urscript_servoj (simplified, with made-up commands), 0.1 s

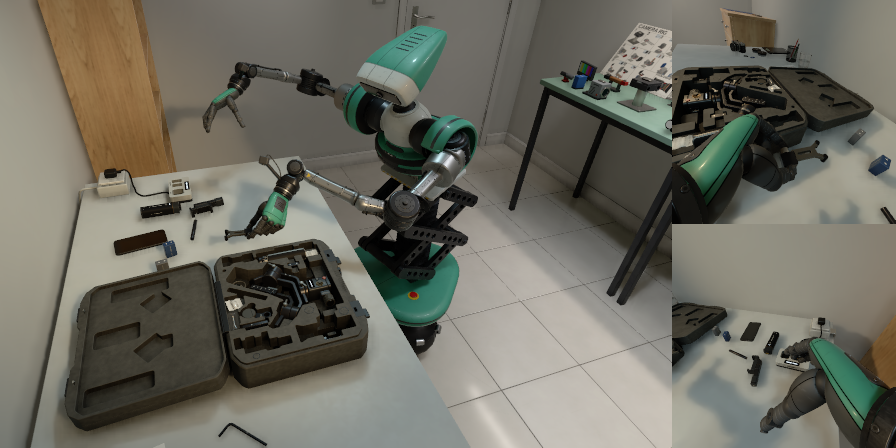R joints -52 97 92 98 99 -60 47, 613 -367 971, 19 57 -80, 94 -33 -1, 96, tips 15 -12 123, 21 106 124, 4 106 125, -13 107 122, -28 104 102. L joints 88 18 -64 83 13 -89 129, 752 58 836, 62 -31 -72, -45 -89 0, 15, tips 15 -26 124, 15 -66 125, 6 -45 63, -10 -42 56, -22 -42 51. Torso joints 93. Base. Camera 1183 1031 1615, -49 -65 -58, -81 59 2
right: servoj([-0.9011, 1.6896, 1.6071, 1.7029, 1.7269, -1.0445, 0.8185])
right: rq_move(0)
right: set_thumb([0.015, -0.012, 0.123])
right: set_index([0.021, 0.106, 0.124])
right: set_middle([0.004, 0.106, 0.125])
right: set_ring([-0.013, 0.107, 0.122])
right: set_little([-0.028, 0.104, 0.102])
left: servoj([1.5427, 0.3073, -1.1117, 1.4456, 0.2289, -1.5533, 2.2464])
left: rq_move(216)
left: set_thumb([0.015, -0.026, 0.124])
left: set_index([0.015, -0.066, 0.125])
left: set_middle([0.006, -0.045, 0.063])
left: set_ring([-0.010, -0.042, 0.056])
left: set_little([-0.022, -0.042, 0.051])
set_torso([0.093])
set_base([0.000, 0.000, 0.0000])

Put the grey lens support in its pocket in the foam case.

right: servoj([-0.9038, 1.6897, 1.6049, 1.7034, 1.7258, -1.0416, 0.8184])
left: servoj([1.5885, 0.3140, -1.0777, 1.4077, 0.2466, -1.5803, 2.2310])
left: rq_move(255)
left: set_thumb([0.017, -0.053, 0.115])
left: set_index([0.019, -0.043, 0.116])
left: set_little([-0.021, -0.041, 0.051])
set_base([0.000, 0.000, -0.0001])
